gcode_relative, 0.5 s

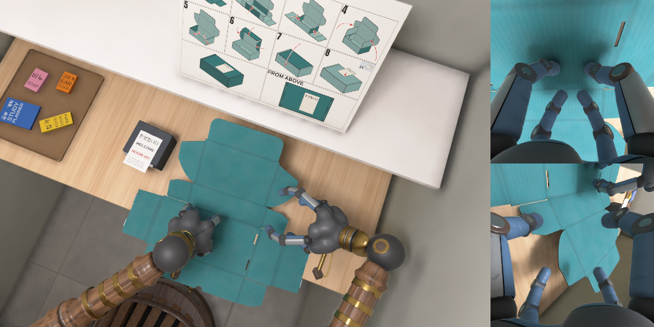R 691 -339 128, 7 77 -63, 65 45 62, 124, tips 0 -72 179, 72 0 179, 0 72 179, -73 -1 179. L 585 -111 37, 31 -1 -95, -67 71 -22, 47, tips 0 41 184, 42 1 185, 0 -26 179, -25 0 179. Base. Camera 573 -262 1134, 21 8 -97, 35 -94 0

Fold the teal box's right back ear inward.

T1 G91 G1 X-0.2 Y0.5 Z0.3 A0.0 B0.0 C0.0 S125.3
T2 G91 G1 X-0.6 Y0.7 Z0.6 A0.0 B0.0 C0.0 S32.3
T2 M100 (thumb) 0.0 -12.5 -5.3
T2 M100 (index) -15.9 -1.4 -5.8
